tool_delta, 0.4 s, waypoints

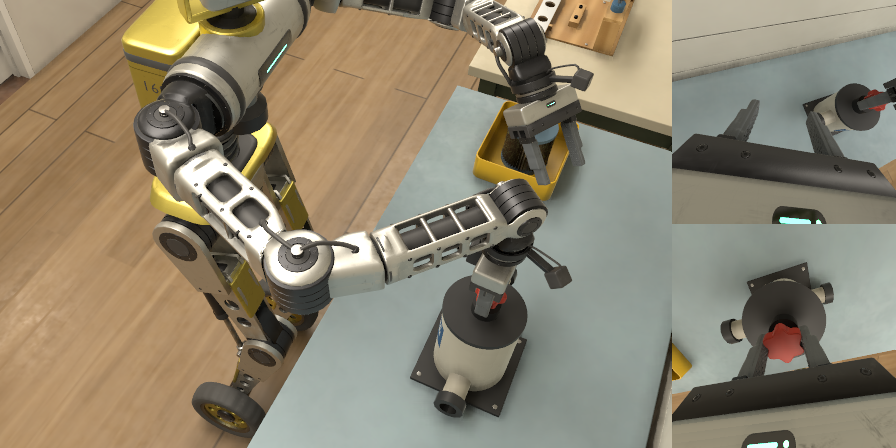R 233 906 577, 0 100 0, -48 0 -88, 44. L 360 828 769, 36 74 -56, -84 0 -55, 66. Base. Camera 1114, 0 78 62, 100 0 0

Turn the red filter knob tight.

R501501500500500594490 L500500500 B500500500
